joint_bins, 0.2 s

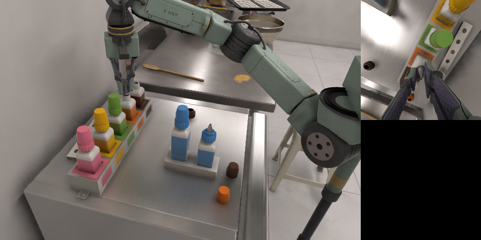R joints 44 110 -74 74 -74 110 -83, 782 -45 158, 0 0 -100, 88 48 0, 15. Torso joints 571. Base. Camera 466 581 538, 19 -79 -58, -96 -26 5

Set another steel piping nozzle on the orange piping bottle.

130 126 127 131 127 126 129 25 128 128 128 128
